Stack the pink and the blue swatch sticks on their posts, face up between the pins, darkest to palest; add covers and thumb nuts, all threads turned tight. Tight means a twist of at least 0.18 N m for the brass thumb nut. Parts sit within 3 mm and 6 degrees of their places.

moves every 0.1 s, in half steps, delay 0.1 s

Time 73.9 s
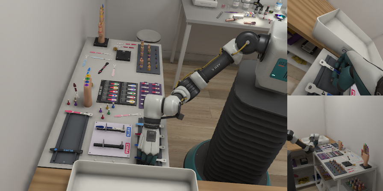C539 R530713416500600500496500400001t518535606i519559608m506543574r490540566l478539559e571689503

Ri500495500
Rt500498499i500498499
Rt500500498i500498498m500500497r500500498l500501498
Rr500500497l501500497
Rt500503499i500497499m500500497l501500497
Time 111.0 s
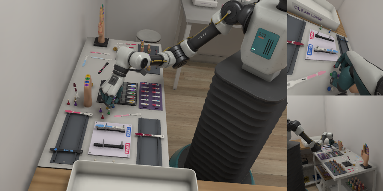C539 R488700480501600499444500417004t517533607i518561608m506543574r490540566l479539560e561670548

R501494570503524501500
R502496534
R503496507500502500500
hold
hold
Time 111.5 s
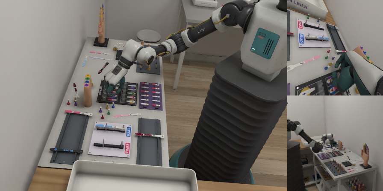C539 R488700495500600500429500430004t517533607i518561608m506543574r490540566l479539560e562664567

hold
B498496498
B494490495
B489482491
B485475488
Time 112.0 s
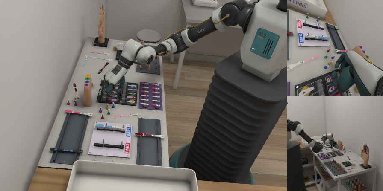C539 R488700497500600500428500430004t517533607i518561608m506543574r490540566l479539560e562664569

B482469485
B480466483
B479464482
B478463481
B479465482
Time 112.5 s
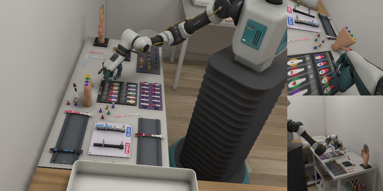C539 R482700524500600500425500434004t517533607i518561608m506543574r490540566l479539560e561664592

R502496499 B481468484
B483472486
B487478489
B491484492
B495491496
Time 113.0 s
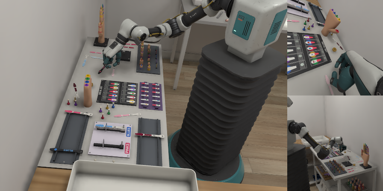C539 R479700552500600500421500438004t517533607i518561608m506543574r490540566l479539560e561664614

hold
hold
hold
hold
hold
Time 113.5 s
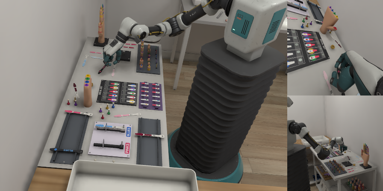C539 R479699554500600500421500439004t517533607i518561608m506543574r490540566l479539560e562664617

hold
hold
hold
R499496503500502500500
R476498520500510500500
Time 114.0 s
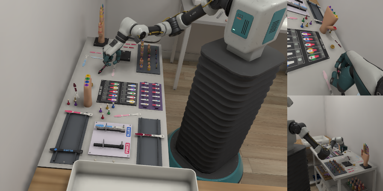C539 R479700555500600500421500439004t517533607i518561608m506543574r490540566l479539560e561664617

R451500542502520499500
R427500562502536499500
R413500575502548499500
R408500579501554497500
R407502580501556497500
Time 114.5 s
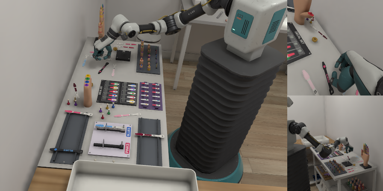C539 R462700569502600500407502463004t517533607i518561608m506543574r490540566l479539560e556662615

R411508575502554499500
R422516566502546499500
R453528541502532499500
R481534517500518500500
R501526502501508502500
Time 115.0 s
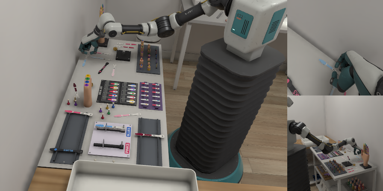C539 R444706584504600499400504500004t517533607i518561608m506543574r490540566l479539560e546659601

hold
hold
hold
hold
R502512499
R502526499500502500500
